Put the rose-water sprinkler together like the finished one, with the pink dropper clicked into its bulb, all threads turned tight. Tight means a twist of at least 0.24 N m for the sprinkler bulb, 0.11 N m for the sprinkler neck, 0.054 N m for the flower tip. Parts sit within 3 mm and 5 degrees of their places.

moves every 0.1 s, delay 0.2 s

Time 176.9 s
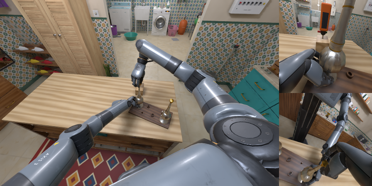C549 R497617373501600501444501417021t516528623i525564625m506566624r487540566e561574327 L495678373569572499506493400025t522482624i526426624m506456569r487458561e441595278

R500503503499537500500t501511497i500494498m500496499r500500497
R500503503500545500500t502513496i499492498m500495499r500500497e543503481
R500503503500548501500t502516495i499491497m500494498
R500503503499548501500t503519494i499490497m500493497r500500497
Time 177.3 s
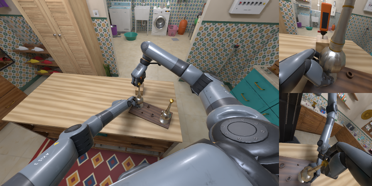C549 R497618373502600501413502450016t516531623i525563624m506563623r487540563e574576321 L495678373569572499506493400025t521482624i526426624m506456569r487458561e440595278

R500503503499548500500t503520493i499489497m500492497
R499503504500548500500t503522492i499487496m500491496r500501497
R499503504500549500500m500491497
R499503503500548500500t503520493i499488496r500501498
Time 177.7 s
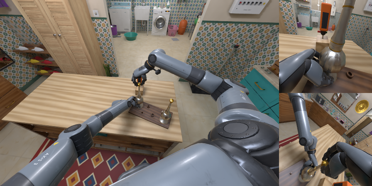C549 R497617373502600499402502522015t516532622i525563624m506563623r487541560e588575312 L495678373569572499506493400025t522482624i526426624m506456569r487458561e440595278

R499504504500548500500t503519494i499489497m500492498r500501498
R499504504499548500500t503517495i499490497m500493498
R499504504499549500500t503515496i499491498m500494498r500501499
R499504505499549499500t503513496i499493498m500495498
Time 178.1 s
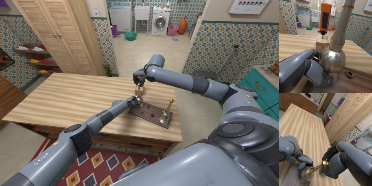C549 R496617373500600499442501581015t516531623i525563624m506562624r487542557e588581310 L495678373569573499506493400025t522482624i526426624m506456569r487458561e440595278

R499505505499548499500t502511497i500494498m500497498
R499505505499548499500t502509498i500495499m500498499
R499505504499549498500t502508498
R499505504499538498500
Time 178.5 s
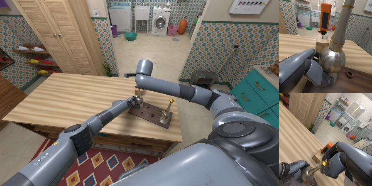C549 R496617373498600499512501599016t516530623i525563624m506562623r486543556e574590314 L495678373569573499506493400025t522482624i526426624m506456569r487458561e440595278

R499505504499518498500
Rt502508498i500496498
hold
hold
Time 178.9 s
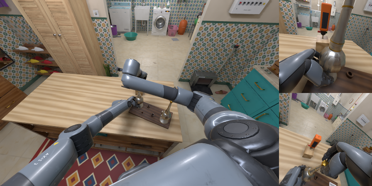C549 R496617374499600501553500585016t516530623i525563625m506563623r486543556e564593316 L496678373569572499506493400025t522482624i526426625m506456569r487458561e440595278

R500504504499496499500t501504499i500498500m500499500
R500504504499489500500t499500500i500500501m500499500
R500504503499473500500t500499500i500501500m500501500
R501504503499458500500t500498500i500501500m500502500
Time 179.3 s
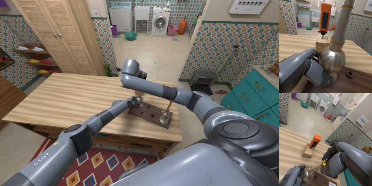C549 R496617373499600500549500587017t516530623i525564625m506563624r486543556e566593316 L496678373569572499506493400025t522482624i526426625m506456569r487458561e440595278

R501504503500451501500t500498500i500502500m500503500e544481489
R501504503500450501500t500497500i500503500m500503500e542477489
R501503503500450501500t500497500i500503500m500503500e534476490
R501502503499450501500i500503500r500499504
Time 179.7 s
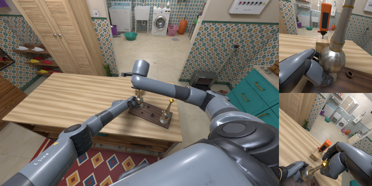C549 R496617373500600499488501599022t516527623i525565625m506565624r486543556e583585311 L495678373569572499506493400025t522482624i526426624m506456569r487458561e440595278

R501503504499449501500r500499505
R501503505500450502500m500501501r500500506
R501502505500451502500t501500500i500501500r500499506
R500502504499452501500
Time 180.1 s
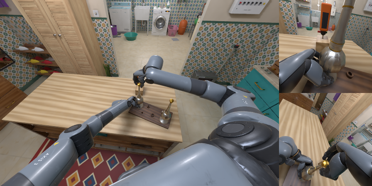C549 R497618373502600499422502562027t516525623i525568625m506568624r487542560e590576310 L495678373569573499506493400025t522482624i526426624m506456569r487458561e440595278

R500502504499451501500r500498504
R500502504499450501500r500499502
R499502504499449500500
R499503504499449500500
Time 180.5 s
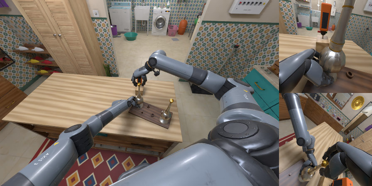C549 R497618373501600501400501493028t517525623i526569625m506569625r487540566e582574318 L495678373569572499506493400025t522482624i526426624m506456569r487458561e441595278

R499503503499449500500
R499503503499451500500
R499502503499468499500
R499502503499488499500
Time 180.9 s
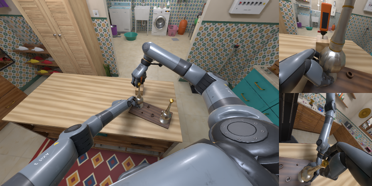C549 R497618373500600501433501426028t517525623i526569625m506569625r487540566e562573327 L495678373569572499506493400025t522482624i526426624m506456569r487458561e441595278

hold
hold
R501504504500501499500t500502500i500497500m500498500
R500504504500502500500t500504500i499494500m500495500
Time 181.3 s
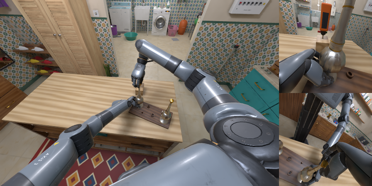C549 R497617373500600501448501414028t517525623i526569625m506569625r487540566e559572328 L495678373569572499506493400025t522482624i526426624m506456569r487458561e441595278

R500503503499503500500t500504500m500495500
R500503503499505500500t500504500m500496500
R500504503499511500500i500497499m500498499
R501504503500519500500t501512497i499493498m500494498r500501498
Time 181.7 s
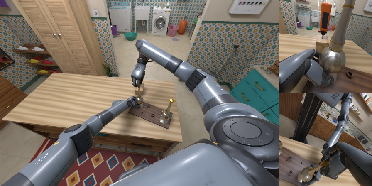C549 R497617373501600501444501417020t517528623i525564625m506564625r487540566e560573327 L495678373569572499506493400025t522482624i526426624m506456569r487458561e441595278

R501503504500531500500t502519494i499490497m500491496r500500497
R500503504499542500500t502517495m500493497e539502484
R500503503499547500500i499491497m500492497r500500497
R501503503500549500500t502514496m500493498r500500497
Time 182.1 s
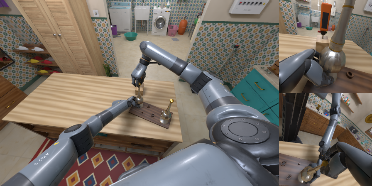C549 R497618373501600501418502442016t517530623i525562624m506562624r487540564e572574322 L496678373569572499506493400025t522482624i526426624m506456569r487458561e441595278

R500503504500549500500t502512497i499492498m500494498
R500503504500548501500t502511497i499493498r500500497
R500503504500548501500t502509497i500494498m500495498
R500504503500549500500t501508498i500495499m500496499r500501497
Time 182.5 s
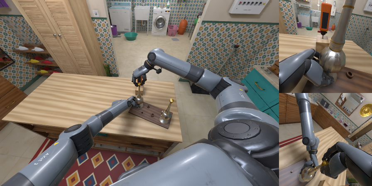C549 R497618373502600500402502521016t517530623i525562625m506562624r487540561e588574313 L496678373569572499506493400025t522482624i526426624m506456569r487458561e441595278

R500504504500549500500t501507498m500497499
R500504504500548500500r500501498
R499504504499548499500t501506499r500501499
R499504504499549499500i500496499r500501499
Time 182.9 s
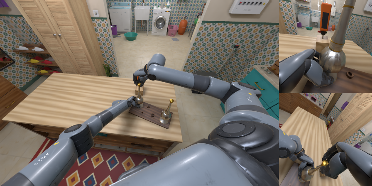C549 R497618373500600499435501576016t517530623i525563625m506562624r487541558e590578310 L495678373569572499506493400025t522482624i526426624m506456569r487458561e441595278

R499504504500549499500t501506499m500497499
R500505504500549499500t501505499m500498499
R500505504499549498500i500497499r500500501
R499505504499545498500t501504499m500499500r500500502
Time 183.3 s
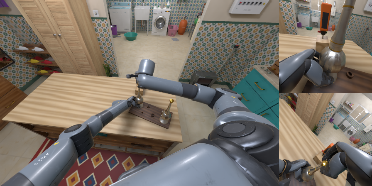C549 R496618373498600499503501600017t517529623i525562625m506562624r487542557e577588314 L495678373569572499506493400025t522482624i526426624m506456569r487458561e441595278

R499504504500528498500
R500504503r500499502
R501504503499502499500t501505499m500497499
hold
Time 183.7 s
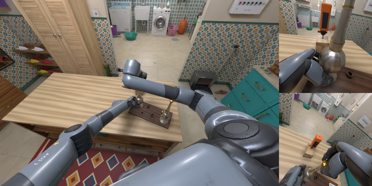C549 R496618373499600500553500585017t517529623i525562625m506563625r487542559e565592316 L496678373569572499506493400025t522482624i526426624m506456569r487458561e441595278

R500504504499499500500t501504499i500498499m500498499
R500504503499496500500t500501500i500499500m500499500
R500504503500490500500t500499500i500501500m500501500e511494501
R500504504500473500500t500498500i500501500m500502500e527488497
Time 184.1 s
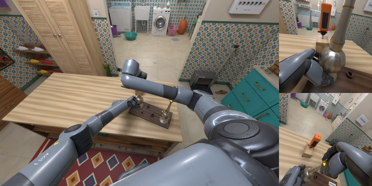C549 R496618373499600500552501585017t517529623i525562624m506563625r487541560e565592316 L496678373569572499506493400025t522482624i526426624m506456569r487458561e441595278

R500504503500457500500t500498500i500502500m500503500e540484491
R502503503500451501500t500497500i500503500m500503500e544480488
R502502503500450501500t500496500i500504500m500504500
R501502503500450501500t500498500i500504500m500504500r500500503
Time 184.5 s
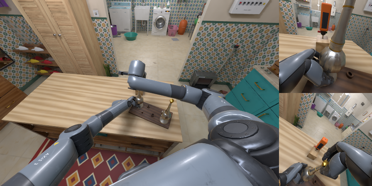C549 R496618373500600499507501600021t517527624i525564625m506565625r487541560e580585313 L496678373569572499506493400025t522482624i526426624m506456569r487458561e440595278

R500502503500449501500r500499505
R500502504500450501500m500501500r500499505
R501502504499451501500r500499504
R501502505499452501500
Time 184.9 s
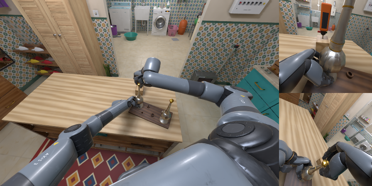C549 R497618373502600500436501577028t517524624i525569625m506569625r487541563e590576310 L495678373569572499506493400025t522482624i526426624m506456569r487458561e440595278

R500501505500452502500
R500501505500451502500
R500502504499450501500r500500501
R499503504499449500500
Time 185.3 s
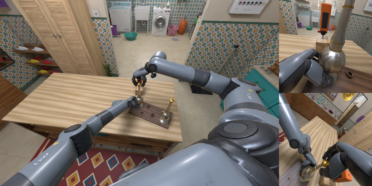C549 R497618373502600501401501514028t517524624i526569625m506569625r487540566e586572315 L495678373569573499506493400025t522482624i526426624m506456569r487458561e440595278

R499503504499449500500
R499502504499449500500
R499502504499450500500
R499502503499466500500
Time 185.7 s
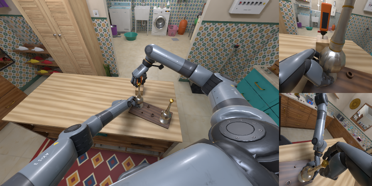C549 R498618373501600501425501434028t517524624i526569625m506569625r487540567e568573325 L495678373569572499506493400025t522482624i526426624m506456569r487458561e440595278

R499503503
R500503503500497499500
R501503503
Rt500502500i500498500m500498500
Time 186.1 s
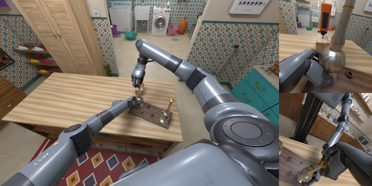C549 R497618373500600501448501415028t517524624i526569625m506569625r487540567e560571328 L496678373569572499506493400025t522482624i526426624m506456569r487458561e441595278

R499504504499501500500t500505500i499495500m500495500
R499504504499502500500m500495500
R500503504500503500500t500504500i500495500m500495500
R501503504500504500500t500501499i500498499m500499499
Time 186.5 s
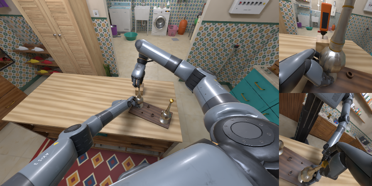C549 R497618373501600501448501415022t517527624i525566625m506566625r487540567e560571328 L495678373569572499506493400025t522482624i526426624m506456569r487458561e440595278

R501503503499510500500t501509497i500495498m500496498r500501498
R500503503499517500500t502518494i499492497m500493496r500500497
R500503503500529500500t502523493i499489497m500490496e529500491
R500503503500541500500t503525491i499488496m500489495r500500497
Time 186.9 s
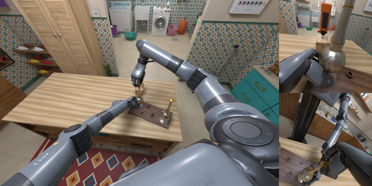C549 R497618373501600501438501422017t517530623i525563624m506563624r487540566e564572326 L496678373569572499506493400025t522482624i526426624m506456569r487458561e440595278

R501503503499547500500i499487496m500489496r500500497
R500503503499548500500t503522492r500500497
R499503503500548500500t502520493i499488496m500490496r500500497
R500503504500548500500t502518494i499490497m500491497r500500497
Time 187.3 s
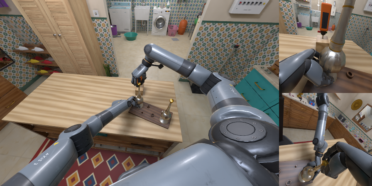C549 R497618373502600500404502473015t517532623i525563624m506563624r487540562e580573319 L495678373569573499506493400025t522482624i526426624m506456569r487458561e440595278

R500503504500548501500t502516495i499491497m500493497
R500504503500546500500t502513496i499492498m500494498r500501498
R499504503500547500500t501512497i499493498r500501498
R499504504500548500500t501511497m500495498
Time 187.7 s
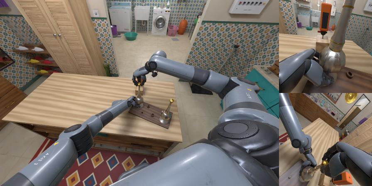C549 R497618373501600499410502543015t517531623i525563624m506563624r487540559e591571311 L495678373569572499506493400025t522482624i526426624m506456569r487458561e440595278

R499504504500548500500t501511497i499494498r500501499
R499504504499549500500t501510497
R499504505499549499500r500502499
R499505505499549499500t501511497
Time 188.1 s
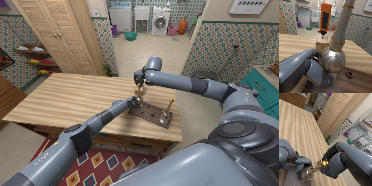C549 R496618373500600499461501592016t517531623i525563624m506563624r487542557e586580312 L495678373569572500506493400025t522482624i526426624m506456569r487458561e440595278

R499505504499549499500
R500505504499548498500t502514496i499493498m500494498e454515514
R500504504499534498500e466508510
R500504504499514498500
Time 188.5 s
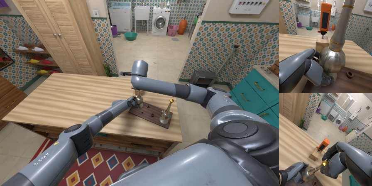C549 R496618373498600500534501594016t517530623i525562624m506562624r486543556e569589317 L495678373569573500506493400025t522482624i526426624m506456569r487458561e440595278

hold
Rt502513496m500495498
Rt501509498i500496499m500497499
hold
